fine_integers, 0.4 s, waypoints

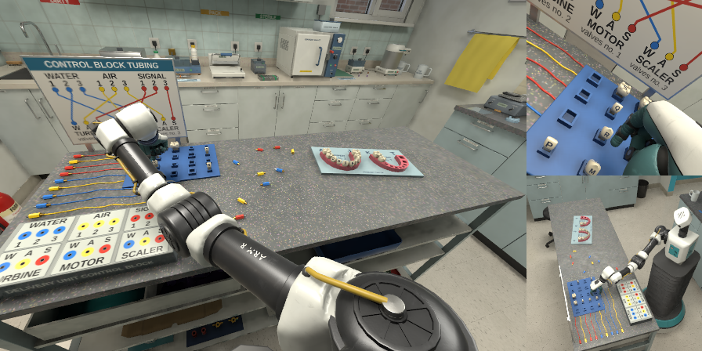R 751 -226 955, 4 7 -100, 87 -50 0, 24, tips 15 20 124, 15 75 125, 6 43 74, -10 40 66, -21 39 60. Base. Head -46 35. Camera 100 -65 1385, 51 -58 -63, -71 -70 7
75111,-22640,95529,-26817,-15461,-1102,2414,1541,1983,12429,1492,7451,12548,600,4343,7389,-992,3982,6595,-2148,3905,5974,0,0,0,-7994,6182

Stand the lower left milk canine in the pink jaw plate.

75469,-22290,94029,-26816,-15456,-1103,1629,1541,2483,12429,1493,6786,12551,595,4361,7419,-993,3969,6625,-2142,3954,5904,-12,-3,7,-7986,6179
